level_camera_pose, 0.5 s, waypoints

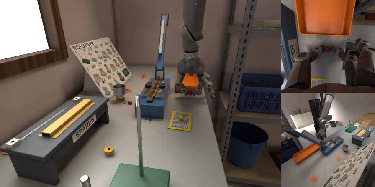R 226 320 760, 12 98 19, 97 -7 -24, 13, tips 0 -20 176, 30 94 176, 0 16 178, -30 94 176. Base. Camera 356, -2 39 92, 100 4 0
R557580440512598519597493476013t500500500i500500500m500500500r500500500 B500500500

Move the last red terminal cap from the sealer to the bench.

R556583440512598519597493475001t500506498i500499500m500491497
